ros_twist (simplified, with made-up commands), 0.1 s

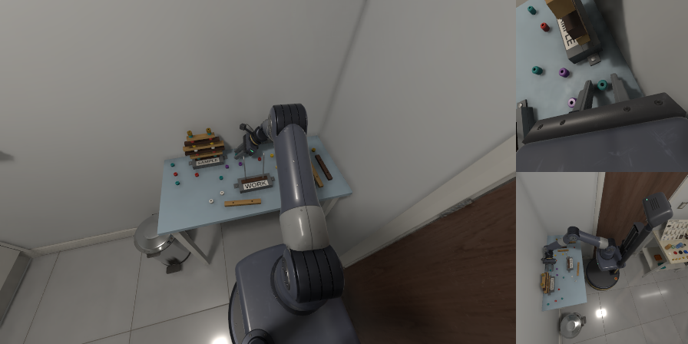R 673 79 16, 12 70 -70, 98 -18 -1, 34. Base. Head -14 53. Camera 14 135 720, 59 -15 -79, -25 -97 0

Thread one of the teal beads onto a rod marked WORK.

twist: {linear: {x: -0.003, y: -0.003, z: 0.004}, angular: {x: 0.00, y: 0.00, z: 0.00}}
gripper: {position: 0.000}
cmd_vel: {linear: {x: 0.000, y: 0.000}, angular: {z: 0.00}}
head: {pan: 0.00, tilt: 0.00}
